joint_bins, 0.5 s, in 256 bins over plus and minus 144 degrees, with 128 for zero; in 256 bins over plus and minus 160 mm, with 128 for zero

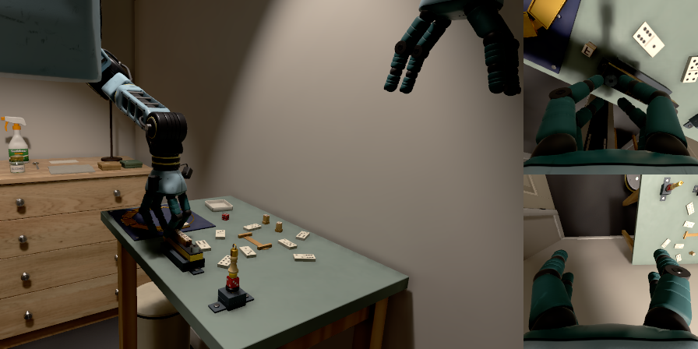R joints 102 70 -89 99 -84 102 120, 462 -359 381, 0 0 -100, 0 100 0, 112, tips 19 -66 131, 19 66 131, -19 66 131, -19 -66 131. L joints 54 46 -101 121 -132 74 24, 293 131 58, 0 0 -100, 51 -86 0, 19, tips 19 18 131, 19 -17 131, -19 -18 131, -19 18 131. Torso joints 821. Base. Camera 7 -599 343, 58 79 -20, 81 -58 6

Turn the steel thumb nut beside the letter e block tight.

128 128 128 128 128 128 128 255 128 128 128 128 128 128 128 128 128 128 128 128 128 128 128 128 128 128 126 0 128 117 123 128 146 119 128 145 120 128 111 120 128 128 128 128
